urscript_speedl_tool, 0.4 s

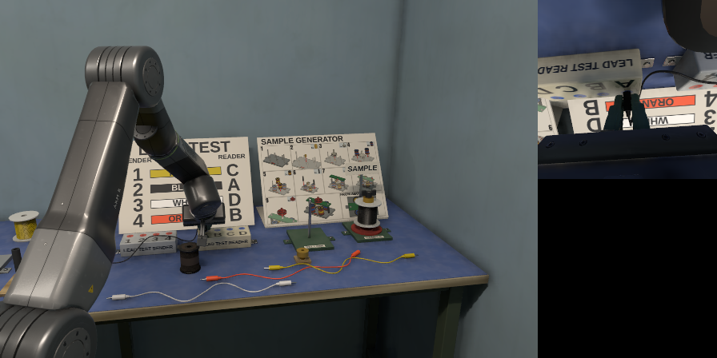R -187 475 1119, -12 66 75, -99 0 -16, 11. Base. Camera 535, 0 29 96, 100 0 0

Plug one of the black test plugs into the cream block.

speedl(in_tool([0.000, 0.000, 0.000, 0.00, 0.00, 0.00]), a=5)
rq_move(202)
set_base([0.000, 0.000, 0.000])
